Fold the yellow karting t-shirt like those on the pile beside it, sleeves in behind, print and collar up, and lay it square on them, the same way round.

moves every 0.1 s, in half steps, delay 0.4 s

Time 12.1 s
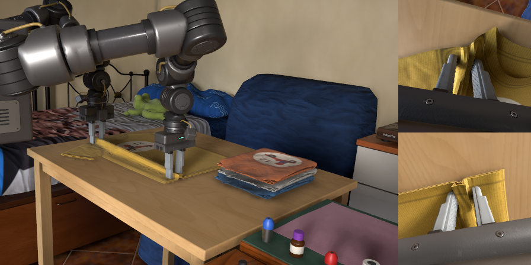C514 R485607527501600500427500431024e497505477 L413607602500600500572500569024e371501630

R500506500500500500495 L498506500500500500495
hold
hold
hold
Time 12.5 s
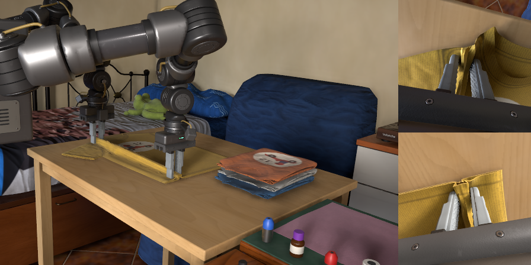C514 R485607527500600500427500431019e497505477 L413607603500600500572500569019e372501630

R502506500498500500495 L500506500500500500495
hold
hold
hold
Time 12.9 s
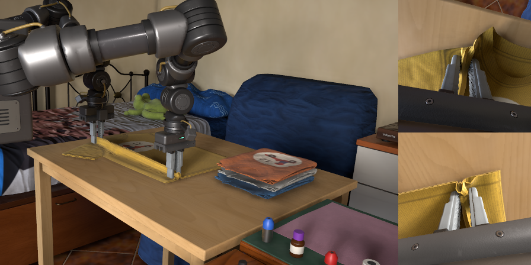C514 R485607527500600501427500431014e497505477 L413607602500600500572500569015e372501630

R500508500500500500497 L500504500500500502497
hold
R500506498 L500506502500500500500
hold
